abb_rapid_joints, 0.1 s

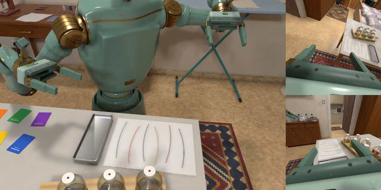R joints -6 36 62 142 -93 78 -60, 408 -340 202, 78 61 -16, 63 -75 21, 110. L joints 75 69 -25 141 99 -85 -118, 510 211 242, 73 -45 -52, -51 -86 2, 110. Torso joints 149. Camera 974 -434 544, -68 43 -59, 53 85 0
T_ROB_R: MoveAbsJ [-5.8,35.8,62.4,142.0,-93.3,78.5,-60.0], vmax, fine, tool0;
T_ROB_R: g_MoveTo 110.0;
T_ROB_L: MoveAbsJ [75.1,68.6,-25.1,141.3,99.5,-85.0,-118.4], vmax, fine, tool0;
T_ROB_L: g_MoveTo 110.0;
Set_torso [148.6];

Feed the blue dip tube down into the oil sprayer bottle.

T_ROB_R: MoveAbsJ [-9.0,37.7,59.2,140.7,-93.1,74.2,-59.9], vmax, fine, tool0;
T_ROB_L: MoveAbsJ [75.5,69.2,-30.3,139.3,96.7,-81.2,-120.6], vmax, fine, tool0;
Set_torso [175.4];
